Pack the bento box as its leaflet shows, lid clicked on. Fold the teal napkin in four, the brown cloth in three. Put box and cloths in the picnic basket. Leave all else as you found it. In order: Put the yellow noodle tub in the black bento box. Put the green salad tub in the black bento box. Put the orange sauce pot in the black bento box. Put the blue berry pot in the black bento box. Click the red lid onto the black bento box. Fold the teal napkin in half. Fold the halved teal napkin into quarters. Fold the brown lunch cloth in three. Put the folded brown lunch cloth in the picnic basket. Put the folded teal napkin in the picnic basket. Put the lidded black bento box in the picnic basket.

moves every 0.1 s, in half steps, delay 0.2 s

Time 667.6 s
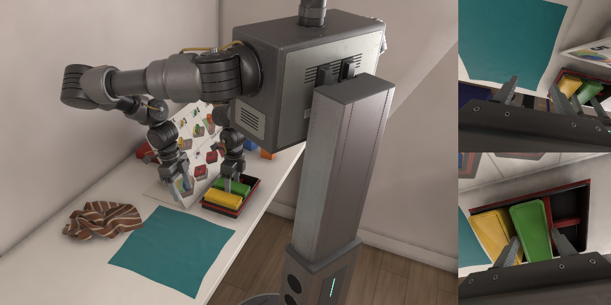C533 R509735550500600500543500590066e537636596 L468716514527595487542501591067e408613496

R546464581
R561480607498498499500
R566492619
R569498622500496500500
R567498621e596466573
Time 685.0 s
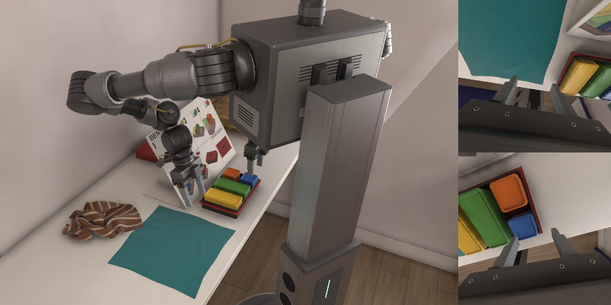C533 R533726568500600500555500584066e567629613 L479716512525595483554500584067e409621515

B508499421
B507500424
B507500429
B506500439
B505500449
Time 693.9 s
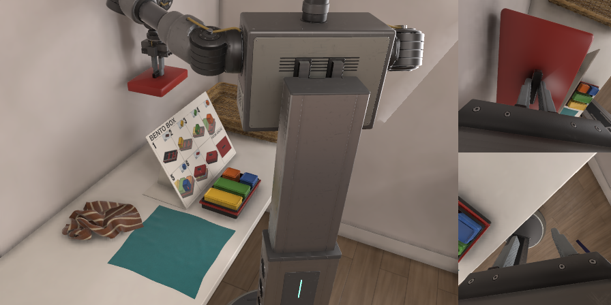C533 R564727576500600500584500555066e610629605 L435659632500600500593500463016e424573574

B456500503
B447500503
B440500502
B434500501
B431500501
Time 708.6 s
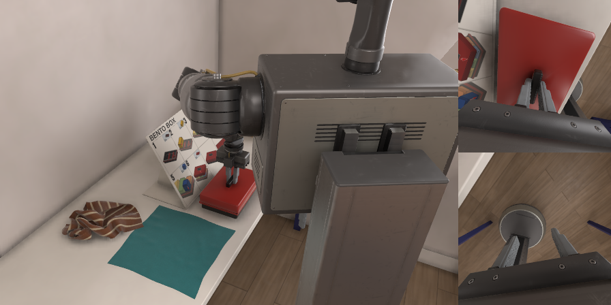C533 R571726495500600500583500555066e616629525 L508729551499600498591500457016e478622516

L497504505500500500500
hold
hold
L499504502
hold
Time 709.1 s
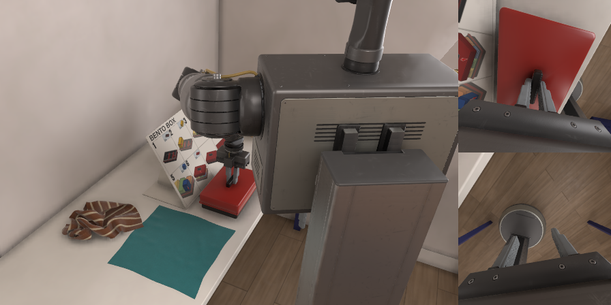C533 R571727495500600500584500555066e616629525 L508729551499600497591500458016e478621516

hold
L500502500
L500500500
hold
hold
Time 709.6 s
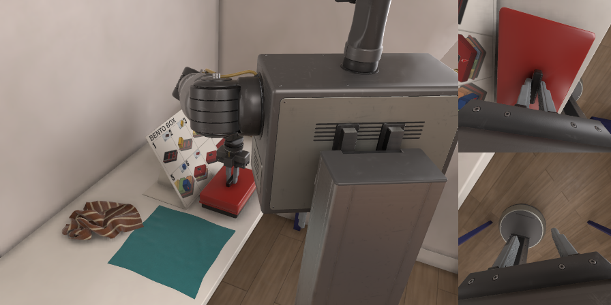C533 R571726495500600500583500555066e616629525 L508729551499600497591500458015e478621516

L500500500500500500525
hold
hold
hold
hold
hold
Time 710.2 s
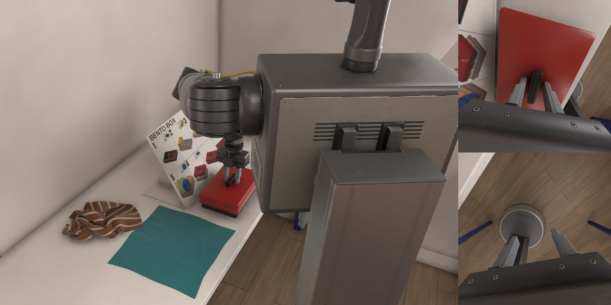C533 R571726495500600500583500555066e616629525 L508729551499600497591500458040e478621516

L500496500
L500478496
L502458490
L511442467
L518442447
L519456440
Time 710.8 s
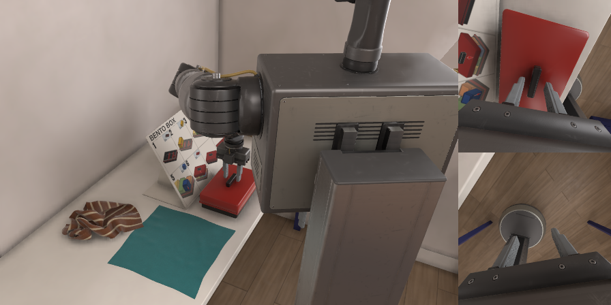C533 R571726495500600500583500555066e616629525 L509722549499600498591500458040e474617516

L514474451
L509490471
hold
hold
hold
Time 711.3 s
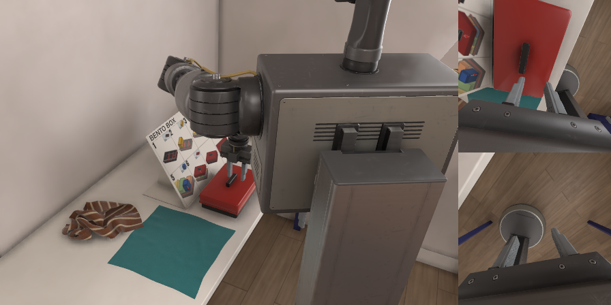C533 R571726495500600500583500555066e616629525 L512716539499600498591500458040e468613516

L501500498
B500500503
B500500513
B500500528
L496500500 B499500544
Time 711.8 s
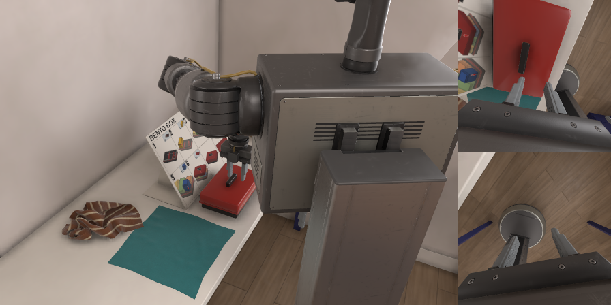C533 R570726495500600500583500556066e615629525 L511716539499600497591500459040e467613515

R496500500 B499500556
R495500497 L493500497 B499500566
B499500572
B498500576
B499500577
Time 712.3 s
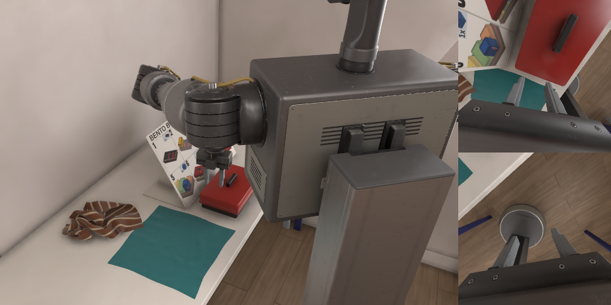C533 R555726495500600500572500570066e598629532 L489716527499600497597500475040e453613499

B499500575
B499500570
B499500561
B499500551
B499500538
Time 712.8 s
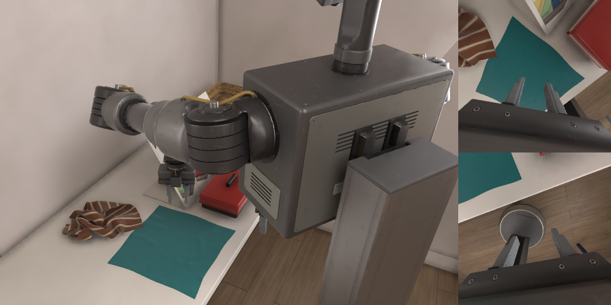C533 R533726489500600500549500587066e561629536 L461716501500600497600500504040e433613461

L504500502 B499500523
R504500502 B501500510
L505500504 B507500510
B515500523
L497502503 B525501540
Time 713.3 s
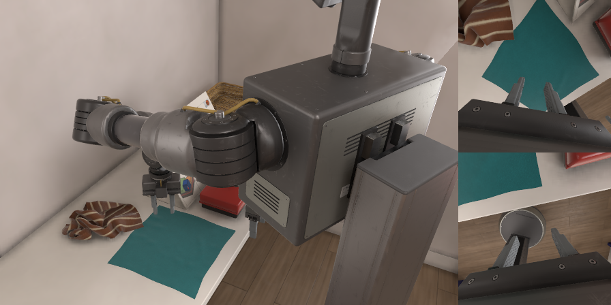C533 R527726487500600500542500591066e550629536 L454716493500600497599500512040e429613450

B533502554
L490504498 B540502565
R494500499 B544503571
R498500499 B546503575
L501498498 B545503574
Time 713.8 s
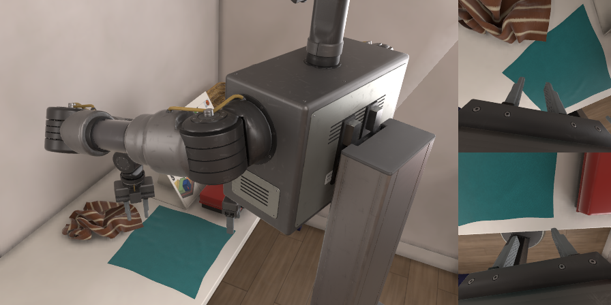C533 R505727491500600500526500597066e525629543 L432716485501600497596500529040e418613440

B542503569
B539503563
L501500498 B532502551
B523501537
L505498503 B513501521
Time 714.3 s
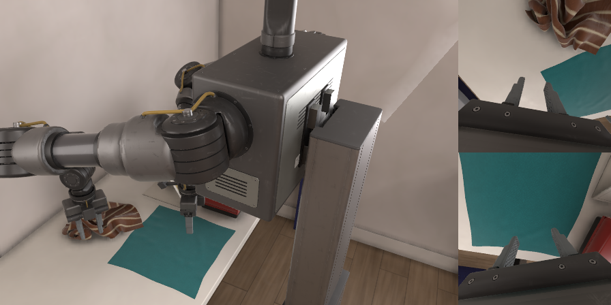C533 R472727490500600500500500600066e477629545 L403716466502600498586500552040e400613418

hold
R508498502 L509494504
hold
hold
hold
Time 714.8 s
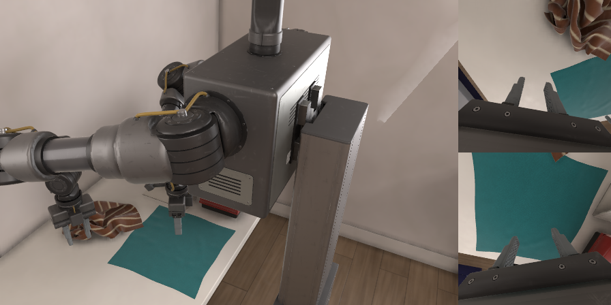C533 R467726489500600500495500600066e464629544 L399716462502600498583500556040e396613412

hold
hold
hold
R505498504500510500479 L512500499500488500505 B500500500
R504498511500522500500 L522502499500474500500
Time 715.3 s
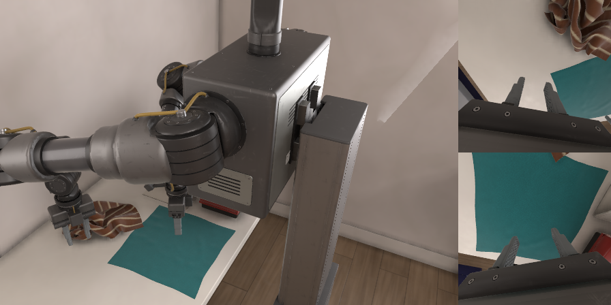C533 R466727489500600500495500600066e464629544 L398716461502600498583500556040e396613412

R505498518500542500500 L538506498500454500500
R508496526500556500500 L550506497500440500500
R512494532500568500500 L559506496502430501500
R513494535500574500500 L563506496501426503500
R511494534500576500500 L563508496499426502500
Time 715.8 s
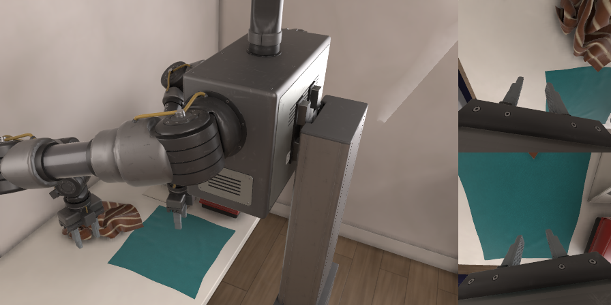C533 R467726493500600500524500597045e467630547 L406717461502600499561500580045e397617410

R511494534500576500500 L563508496500424500500
R511494534500576500500e523500535 L562508495500424500500
R513496535500576500500 L562506495500424500500e509518509
R511494534500576500500 L562506495499426502500e507508519
R513494535500576500500 L563506496499424502500e509508524
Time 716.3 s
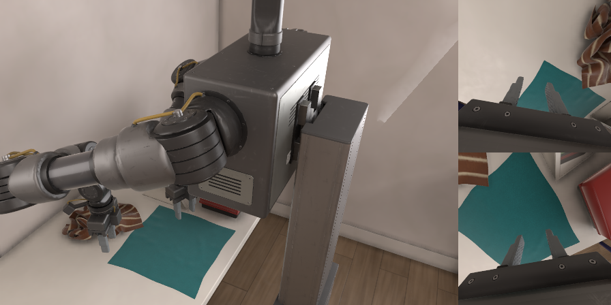C533 R470724501500600500577500564045e473632557 L421719460501600500503500600045e399625408

R513494535500578500500 L563508496500424500500e510508527
R512494536500578500500 L563508496500424500500e511508529
R511494534500576500500 L562508495500424500500e512504536
R509494533500574500500e512482526 L562508495498426499500e515510534
R509496528501566498500e508478521 L557506496498430499500e515512534
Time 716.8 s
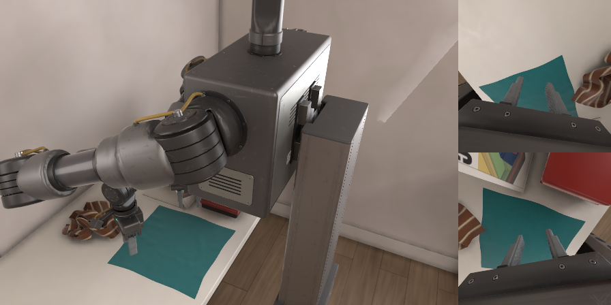C533 R473723510500600500600500498045e481632567 L437721459500600501438500579045e402628415

R508496526501554498500e509482519 L553506496498436499500e515506535
R507498514500536500500 L537504497500454500500e511500529
R505498509500520500500 L523502497500470500500
R501498503500508500500 L512500499500486500500
hold
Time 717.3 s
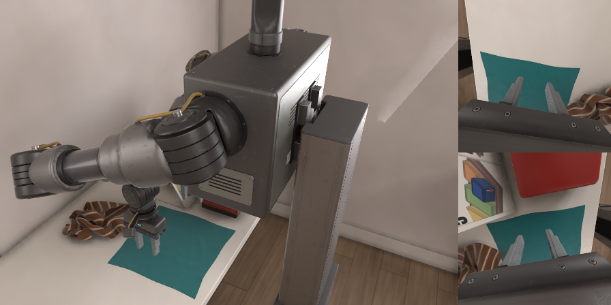C533 R475722515500600500592500460045e483629571 L448722458500600500411500545045e405629422

hold
hold
hold
R502522501 L501520498
R500544500 L501542494500498500500
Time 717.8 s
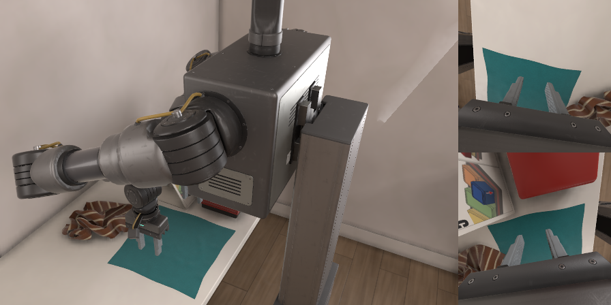C533 R475722516500600500591500459045e484629571 L449722458500600500409500542045e405629422

R501570498500498500500 L502572490500496500500
R499580497 L503588488500496500500
R502584496500496500500 L504590491
R501576498 L503576495
R500556500e511528485 L501552498
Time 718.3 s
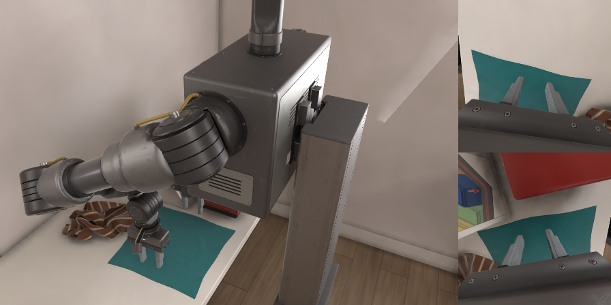C533 R475738515501600500592500460045e488639568 L449738456500600499408501540045e410640418

R500538500e504516491 L502532501
R499518497 L501514503
R498506495 L503506503
hold
hold
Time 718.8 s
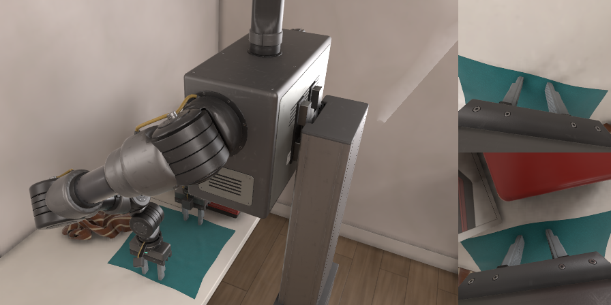C533 R475746515500600500592500460045e489643566 L449746456500600500408500540045e412645417

hold
R498502499 L502502501
R498504499 L502504501
hold
R500504500 L500504500
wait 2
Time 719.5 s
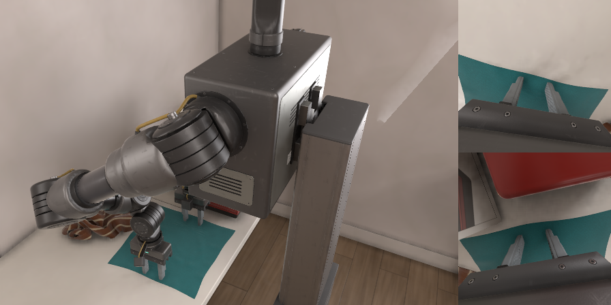C533 R475746515500600500592500460045e489643566 L450746456500600500408500540045e413645418

R500504500500500500490 L500504500500498500490
R499504497500500500490 L499504502500498500490e502498505
R499504497500500500490 L499504502500500500490e501496507
R500504500500500500490 L499504502500500500490
R500504500500500500490 L500504500500500500490
R499504502500500500490 L500504500500500500490
R499504502500500500490 L500504500500500500490
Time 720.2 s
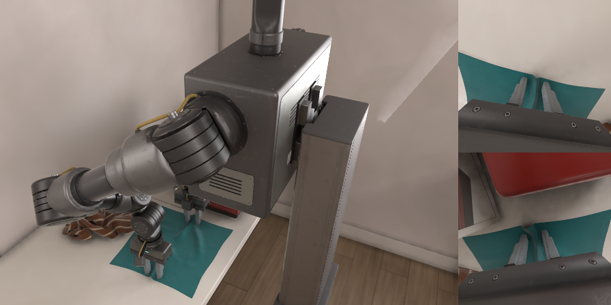C533 R475746514500600500592500461025e489643565 L450746457500600500408500539026e413644419

R499504502500500500491 L500504500500500500490
R499504502500500500492 L500504500500500500492
R499504502500500500495 L498504499500500500494
hold
L498504499501500498495
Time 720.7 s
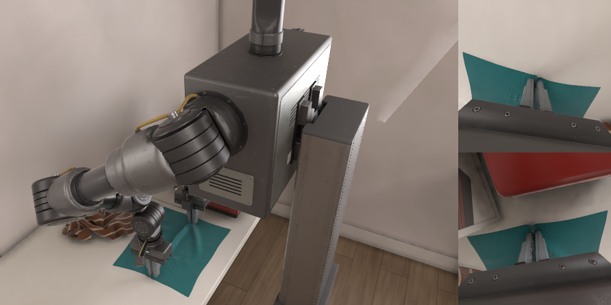C533 R475746514500600500592500461003e489643565 L450746457500600500408500539003e413644419

hold
hold
hold
hold
hold
hold
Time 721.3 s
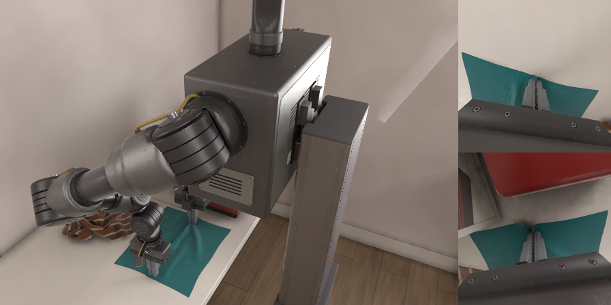C533 R475746514500600500592500461002e489643565 L450746457500600500408500539002e412644418

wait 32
L500504500
R500504500
hold
L502504501
R498494499 L502494501
R498476499 L502476501
R496450500 L495450502
R492424503 L489424504
R480408510 L477408511
R462398520500502500500e468426522 L457398522499502502500e463420518
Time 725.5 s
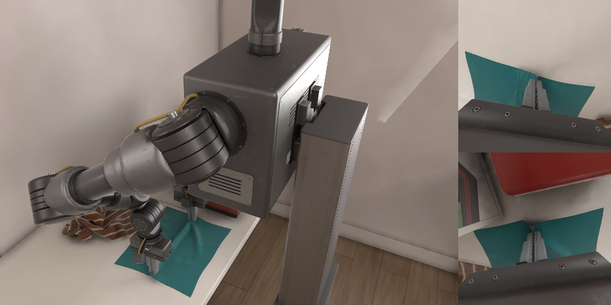C533 R474742514500600500592500461002e488641566 L450742457500600500408500539002e411642418

R445396528500504500500e466414522 L435396532497504501500
R431396534500506500500 L421396538498506499500
R429402535501506498500e468404516 L421402538e465398508
R435412532e469404510 L427412534500504500500e473398510
R450430523501502498500e478422505 L444430527e481416509
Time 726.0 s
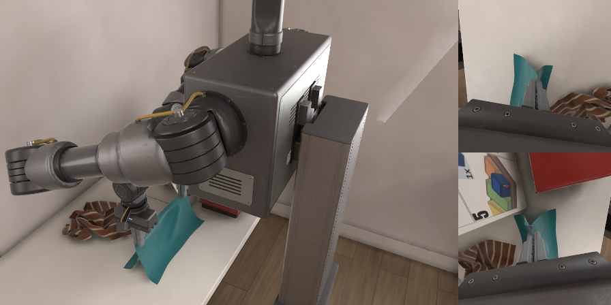C533 R464718519499600500591501459002e482624572 L438718463500600500409500542002e402623421

R466452515500502500500e489450504 L460452519500504500500
R481474509 L479474512
L491488505
R497498501
hold
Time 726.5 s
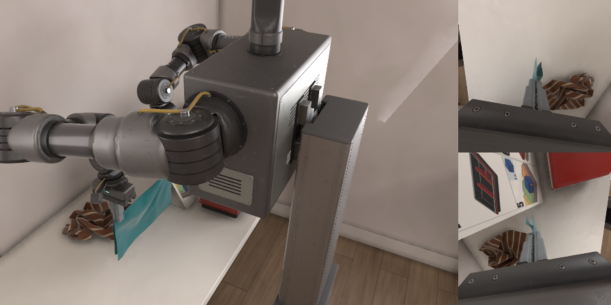C533 R453702525500600500590500456002e477607573 L426702469500600500410501544002e398606422

hold
hold
hold
hold
hold
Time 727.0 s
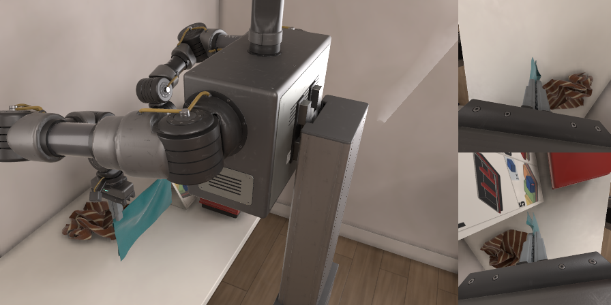C533 R453702525500600500590500456002e477607573 L426702469500600500410500544002e398606422

L500500500
hold
hold
hold
hold
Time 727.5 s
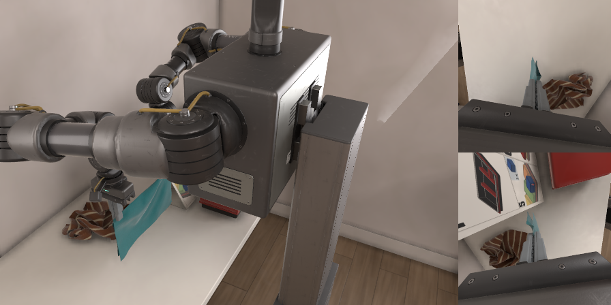C533 R453702525500600500590500456002e477607573 L426702469500600500410501544002e398606422

hold
hold
R502516501 L500518500
R504536502 L502536496
R516558499501500503500 L512558488503500503500
R530566492503500508500 L526568481505500509500
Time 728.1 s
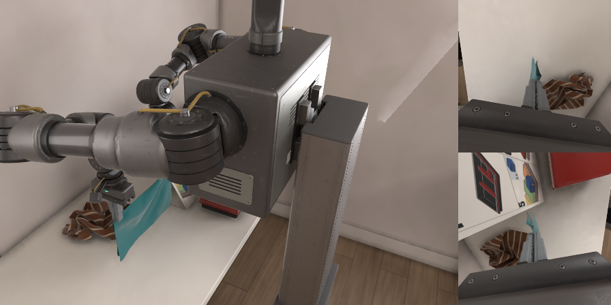C533 R453704525500600500590500456002e477608573 L426704469500600499410501544002e398607422

R553564480505500513500 L547566471507500514500
R568552472509500518500 L563554463509500518500
R574548468509500519500 L571548460509500519500
R574550468509500519500e508564473 L570550462509500519500e536562528
R569556470509500518500 L567556465507500519500e543566535
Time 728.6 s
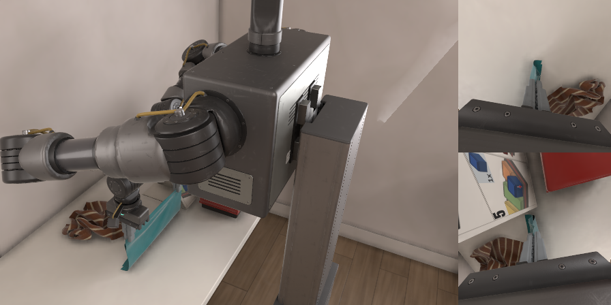C533 R465719520489599505589512457002e481624571 L437719462490599505411488544002e403623423

R566560471509500518500 L564560466508500517500e550570534
R566562471510500516500 L563562468508500517500e560580532
R567562469509500515500 L564562466507500519500
R564560470508500517500 L562560465507500519500
R561556473508500517500 L559556468508500517500
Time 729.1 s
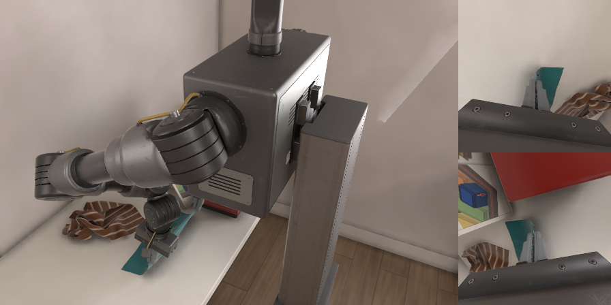C533 R481733512475596512587527458002e485642562 L453733454476596512413473542002e415641430

R551548480508500512500e527558460 L548546476505500513500
R535534485507500510500e513538466 L533534482504500511500
R517518492 L514520489
R505508498
hold
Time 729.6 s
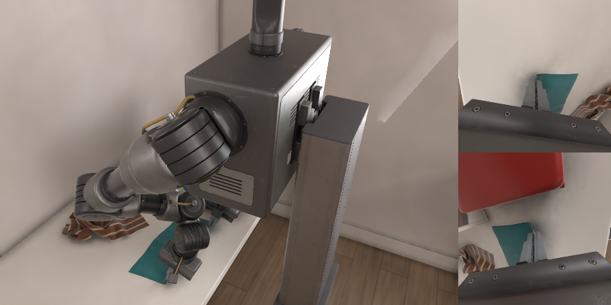C533 R492743507466593516583538459002e490655554 L463743449467593517417463541002e429655433

L498500499
hold
hold
hold
R499500502501500498523 L498500499500500500523
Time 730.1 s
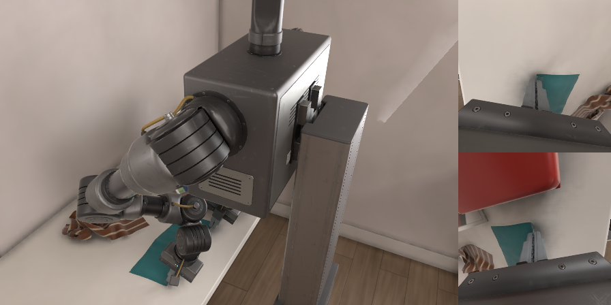C533 R492743507466593516583538459002e490655554 L463743449467593517417463541002e429655433

hold
R500502504
hold
hold
hold
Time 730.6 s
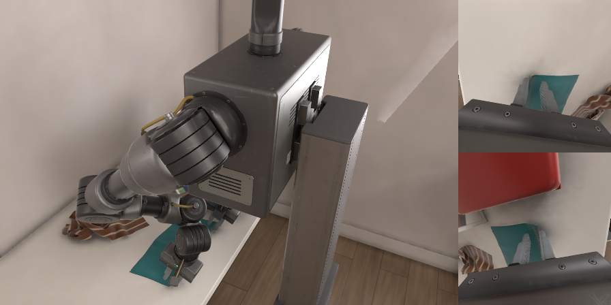C533 R492743507467593516583537459025e491655554 L463743449467593517417463541025e429655433

R503494497496500494500 L501496498497500497500
R509482495491500482500e520492529 L504490495492500488500
R503462497487496472500e509474542 L506476496488500479500
R494436504485490462500 L505460498484498468500
R471416506485480460500 L496440505483500466500
R448408507486470463500e438392535 L474426512486500467500
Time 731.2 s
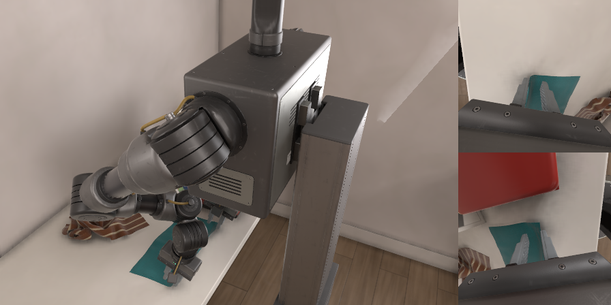C533 R493739507479597510588524459025e490650561 L464741448475596512414473543025e422649431

R438422496491456472500e430396514 L451418515488504473500
R440448481496438485500e436426486 L432422513490506478500
R448476465498424495500e444460463 L417438503491516485500
R452492456500420500500e453484454 L407458492494526493500
R454498452500420500500e457490449 L397472483499534497500
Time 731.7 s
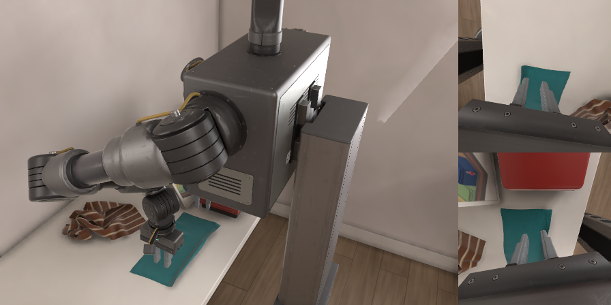C533 R481722506500600500600500492025e476630562 L454723451498600501411498546025e405629422

R454500452500420500500e461492447 L392480481500538500500
R456502453500420500500e463488447 L393484479500538500500
R456504453500418500500e463488447 L393486479500538500500
R459502455499422502500e466486449 L405486481500534500500
R460502457499426502500 L422488484500530500500
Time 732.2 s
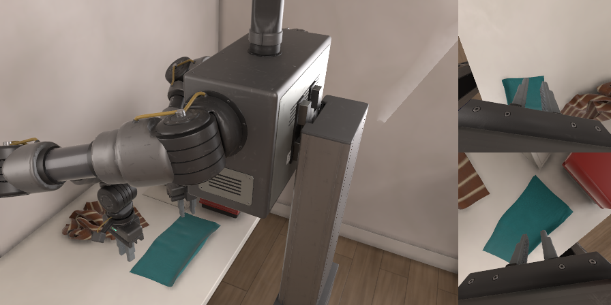C533 R470722495500600500583500556025e466628549 L430717447500600500428500570025e396616405

R468500465499440502500 L441490488500522500500
R478500477500458500500 L459494492500516500500
R488500488500476500500 L478496496
R495500496
L497500501
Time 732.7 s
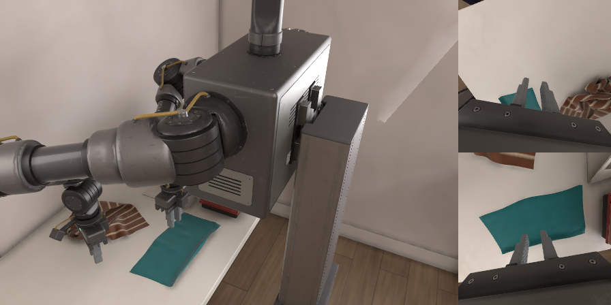C533 R462722487500600500548500588025e462626541 L414715444500600500443501582025e394611398

L499500502501500503500
R500500500
hold
hold
R504520500500500500535
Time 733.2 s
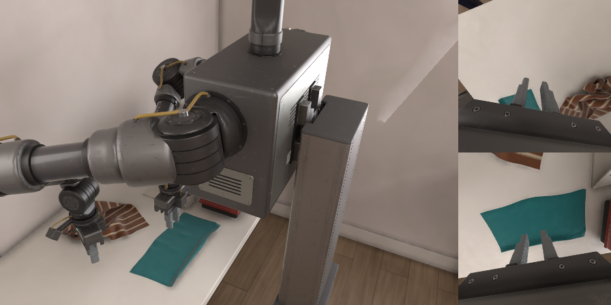C533 R462722486500600500544500590025e461625540 L413715444500600500444500583025e393611398

R507542499
R513572500
R513590500500502500500
R513592500
R507578499
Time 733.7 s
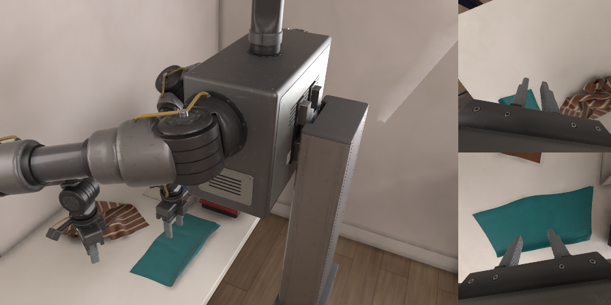C533 R463734486500600500544500590060e465634539 L413715444500600500444500583025e393611398

R503552499
R500532500
R500516500
hold
hold
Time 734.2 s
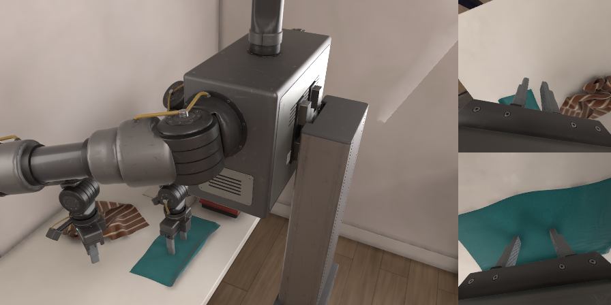C533 R464746486500600500545500589060e468642537 L413715444500600500444500583025e393611398

hold
R502506501500500500490
R502506501500500500490 L500500500
R502506501500500500490
R502506501500500500490
R502506501500500500490
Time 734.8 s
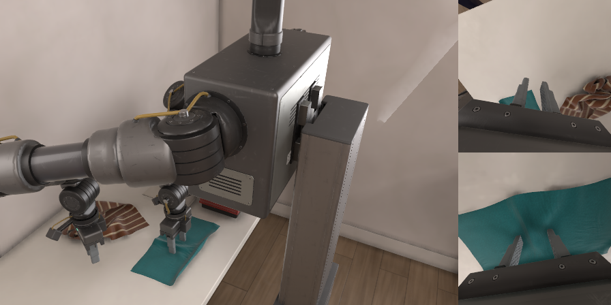C533 R464746486500600500545500589048e469642537 L413715444500600500444500583025e393611398

R502506501500500500490
R501506503500500500490
R501506503500500500490
R499506502500500500490
R500506500500500500490
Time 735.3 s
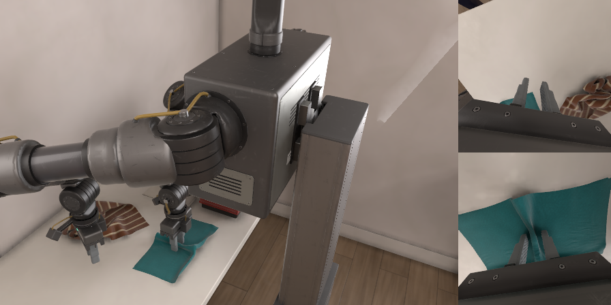C533 R464746486500600500545500589022e469642537 L413715444500600500444500583025e393611398

R500506500500500500490
R502506501500500500494
hold
R500506500
hold
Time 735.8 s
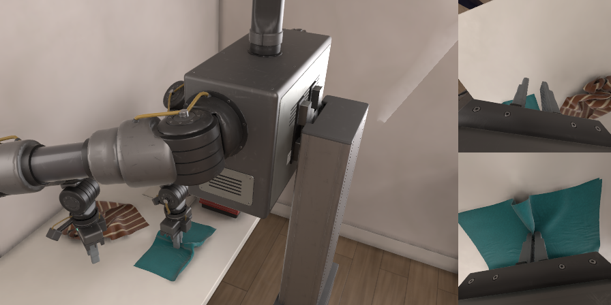C533 R464746486500600500545500590003e469642537 L413715444500600500444500583025e393611398

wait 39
R502506501
hold
R501504503
R501490503e493488501
R502470501
R500442500
R499424497
R497412497
R497410492
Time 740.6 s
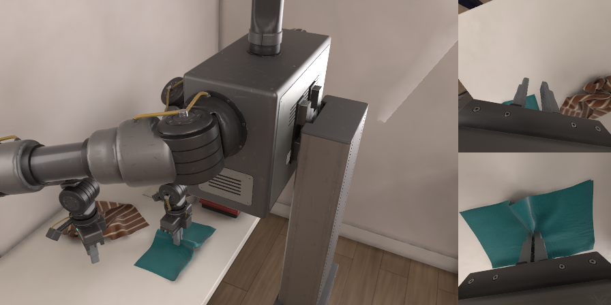C533 R465739486500600500545500589003e466636539 L413715444500600500444500583025e393611398

R495412482501498498500
R491414467501498498495
R483418441e457438445
R478424424500500500500e450422417
R477434417e455426411
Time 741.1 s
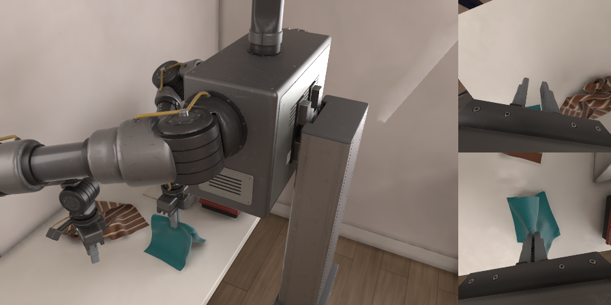C533 R463717482500600500544500590003e458622535 L413715444500600500444500583025e393611398

R479448426
R485464447
R490478469
R496488485
hold
